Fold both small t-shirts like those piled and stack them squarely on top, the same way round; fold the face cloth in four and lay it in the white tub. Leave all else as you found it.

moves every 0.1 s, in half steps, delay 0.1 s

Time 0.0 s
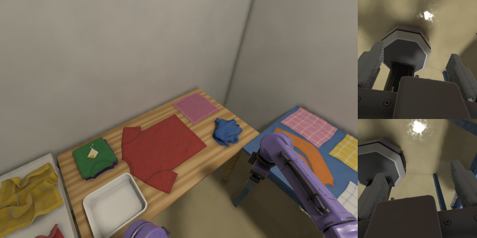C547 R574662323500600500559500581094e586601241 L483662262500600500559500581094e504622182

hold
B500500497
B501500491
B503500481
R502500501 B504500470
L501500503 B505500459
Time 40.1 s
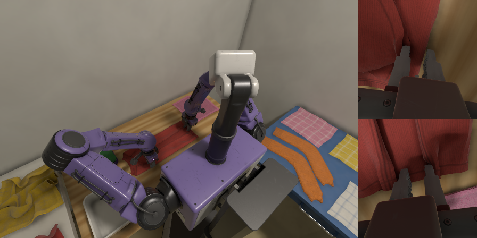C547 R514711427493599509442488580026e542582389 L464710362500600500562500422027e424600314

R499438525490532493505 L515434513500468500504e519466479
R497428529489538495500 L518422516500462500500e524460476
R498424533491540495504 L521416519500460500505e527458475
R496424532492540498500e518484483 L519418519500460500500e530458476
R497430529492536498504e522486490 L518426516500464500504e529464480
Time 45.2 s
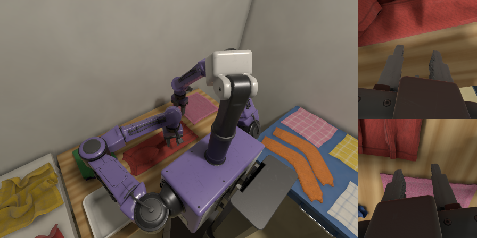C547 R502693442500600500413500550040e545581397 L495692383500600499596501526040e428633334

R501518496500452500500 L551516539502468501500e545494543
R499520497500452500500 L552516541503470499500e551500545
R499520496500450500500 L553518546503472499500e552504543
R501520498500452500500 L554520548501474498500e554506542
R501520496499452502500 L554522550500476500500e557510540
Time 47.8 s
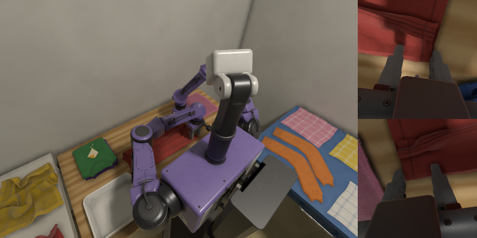C547 R503710438500600500421500439040e550590414 L525710410500600500580501561040e463643355

R500518494 L494518498503502499500
R499520496 L496518499
R501518498 L498518499e496518499
R501516498 L500516500500500500500
R500512500 L500512500
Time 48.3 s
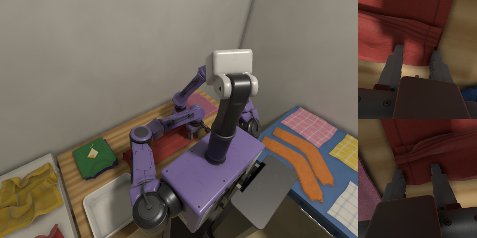C547 R503714437500600500420500440040e548591415 L524714410500600501580499560040e461645355

R499508497 L499508497
R497506497500500500493 L497506497500500500492
R495506496 L495506496
R493506496500500500495 L493506496500500500496
R494506494 L493506496
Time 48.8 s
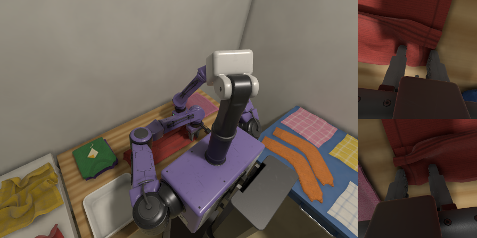C547 R502714437500600501420500440029e547592414 L524714409500600501580499560029e461646355

R494506494500500500494 L493506496497500501494
R494506494 L491506495
R493506496497500501495 L490506497498500499495
R493506496 L491506495
R493506496498500499494 L493508496500500500494
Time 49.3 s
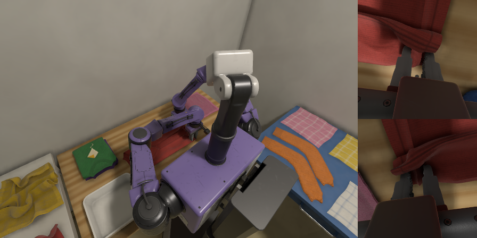C547 R501714436500600501420500440018e546592414 L522714408500600500580500560019e459646354

R493506496500500500500 L493506496
R493506496500500500495 L492506498499498502495
R493506496 L491506495
R495506496500500500497 L493508496500500500496
R495506496 L493508496
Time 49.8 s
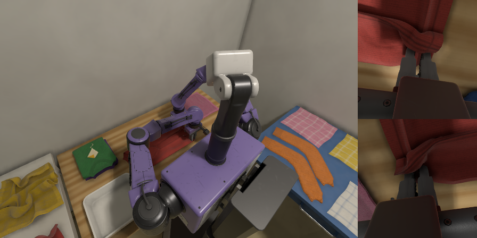C547 R500714435500600501420500440008e545592414 L522714408500600501580500560010e458645354

R493506496 L493508496
hold
L494506498
R498506499500500500490
hold
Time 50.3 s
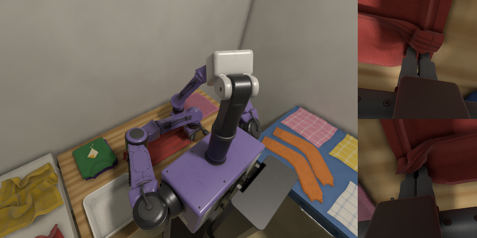C547 R499714434500600501420500440005e545592413 L521714407500600501580499560008e457645353

R498506499
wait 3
Re523516526
R498506499497500501500e545526545
Re561536561
Re565544562
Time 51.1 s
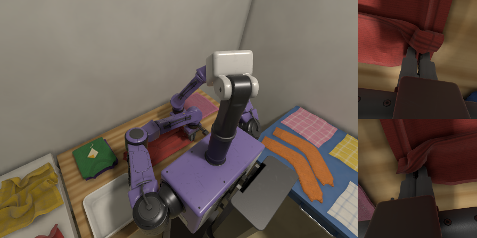C547 R499714434500600501420500440005e550594418 L521714407500600501580499560008e457645353

R500508500500500500500e567552562
Re567562560
Re568570559
Re566578556
Re564584551
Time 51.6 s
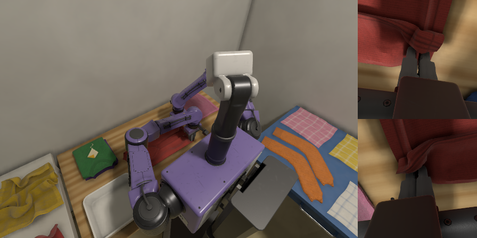C547 R499714434500600500420500440005e561603428 L521714407500600501580499560008e457645353

Re559592545
Re553594537
R499506502e549594530
Re543596524
Re536592518
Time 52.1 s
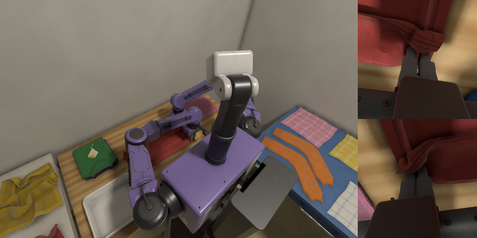C547 R499714434500600500420500440005e575624438 L521714407500600501580499560008e457645353

Re534590513
R499502502 L496502499
R497496501 L495496496
R494486498 L491486495
R491474495502500501500 L488476492501500498500
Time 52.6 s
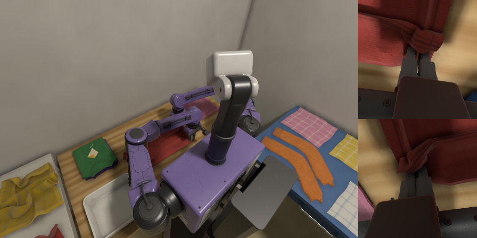C547 R499714434500600500420500440005e579635439 L520714407500600501580499560007e456644353

R486466490 L485466489501500496500e472486489
R485460487e492488500 L484460485e468484488
R480456483 L478456483501500496500e463482484
R475454480502500501500e487490500 L473452479503500497500e460474481
R466446475e473474498 L466446475e451470475
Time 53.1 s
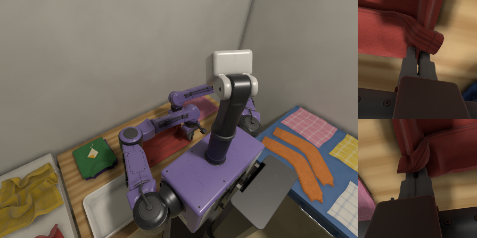C547 R497708432499600501420500440005e578632439 L517708404502600502580497560007e451642351

R459442469 L459442469503500497500e445468468
R452434464 L455436463501500496500e442466463
R450434459502500501500 L449436461501500496500e441464459
R448436459 L448436459501500496500e443464455
R448438459501500503500 L448440459503500497500e444466451
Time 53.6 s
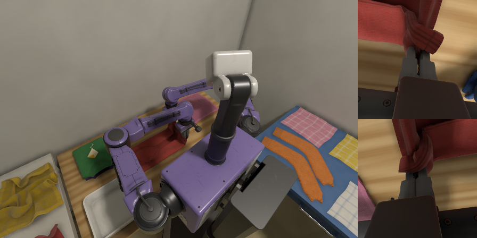C547 R487694425499600502420500440005e569624438 L508694397505600504580494560007e438633343

R448438459 L446440458504500495500e445470447
R446438458501500503500 L446438458e446470444
R444438458 L442436457502500494500e446472437
R443440455 L441438455501500496500e447476434
R441444455502500501500 L441446455502500494500e450486432
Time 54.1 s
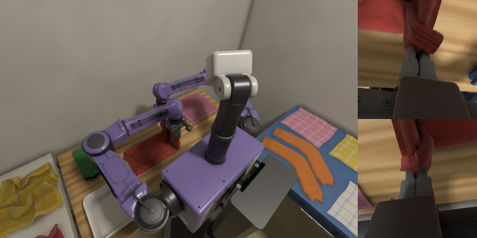C547 R477683418497600503420500440005e560618435 L498683390508599507580490559007e428628334

R441454453 L441456455503500497500e452492431
R439470454501500503500 L441470455503500497500
R439486454501500503500 L441486455503500497500
R439504454504500501500 L439504454502500494500
R439518454 L439520454502500494500e456532417
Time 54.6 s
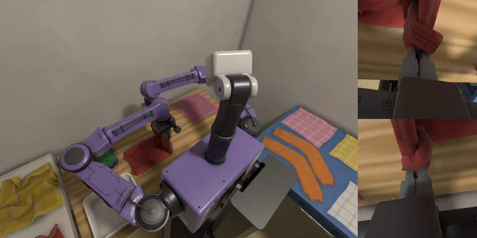C547 R465674408497600504420500440005e547613429 L486674380511599509579486559007e418627319

R439534452504500499500 L438534451502500494500e459544414
R438544451504500499500 L438544451504500495500e464554412
R439550454505500497500 L439552454504500493500
R441554455507500498500 L441554455504500493500
R444554458507500498500e432534456 L445554456504500493500
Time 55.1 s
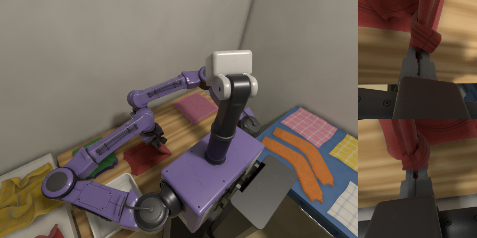C547 R451681398498600507420503440005e529615420 L471682370516598512578480559007e409637297

R448554459507500498500 L448554459504500495500
R449556461508500496500 L449556461506500495500
R449558461508500496500 L449558461506500495500
R449562461508500496500e440550444 L449562461504498493500
R449564461507500498500e444560445 L450564459504500493500
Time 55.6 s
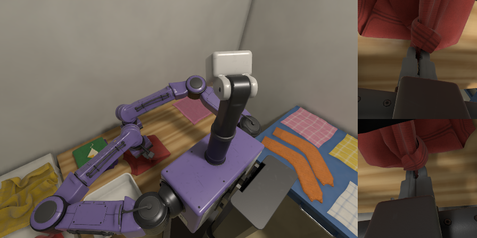C547 R440693389502599512420509441005e515623409 L460693362520597516578474558007e408645278

R454564465505500497500 L454564465504500495500
R458560468505500497500 L459560469503500497500
R466552475505500497500 L466552475503500497500
R473542479 L473542479
R483526488 L483526486e508510475
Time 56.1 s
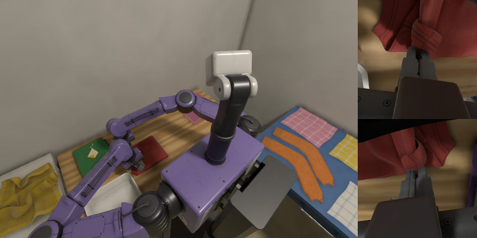C547 R431705383504599516420513441005e506634397 L452706355524595518576470557007e411648265

R493512496502500501500 L492514493e504508487
R498504499 Le502506494
hold
hold
hold
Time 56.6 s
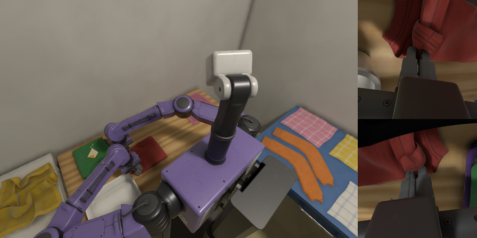C547 R429708382504598517420514442005e505635395 L450708354524595519576469557007e411649264

L502498501501500498500
hold
hold
L500500500
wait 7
R500500500500500500513 L500500500499500502511
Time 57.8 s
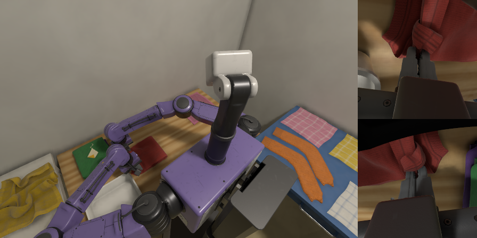C547 R429708382504598517420513442005e505635395 L450708354525595519576469557007e411649263

R498502499497500501500 L498502499499500504500
R497504497497500503500 L499504497496500505500
R495506496496500505500 L497504497496500507500
R495506494496500505500 L497504497494500506500
R493506496496498505500 L493504496493500508500
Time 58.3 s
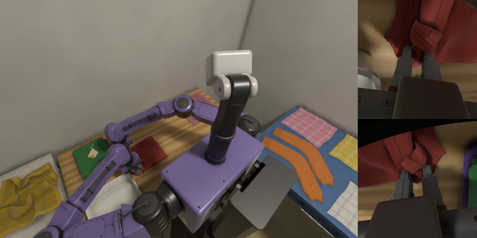C547 R428709381502599515420511441018e506636396 L449709353522596517577473557018e411649265

R490504493494498506500 L492504493493498508500
R486504490493498508500 L490502493493500510500
R481502486493498510500 L488502490493500510500
R480504483493498510500 L486502490490500512500
R481502486495500509500 L486502490493500510500
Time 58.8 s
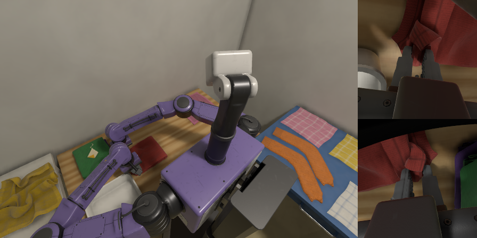C547 R425709379496599511420503440018e506637397 L447709352515598512579481559018e410649267

R485500487496500507504 L488500492493500508504
R492488493 L493488496
R500472500497500501507 L500474500497500501504
R506452506e508480515 L507454504
R512438508498500499504 L510440507500500500504
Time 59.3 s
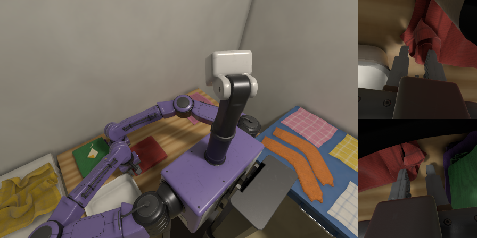C547 R424706378493599509420500440026e506635397 L446706351512599509579486559026e410647268

R515438511498500499500 L512440508
R519448514 L515448511
R528468519497500497500 L522468515499500502500e494498532
R534484527497500497503 L532484525497500501503e490502545
R548496536494500498500 L546496535497500503500e491506570
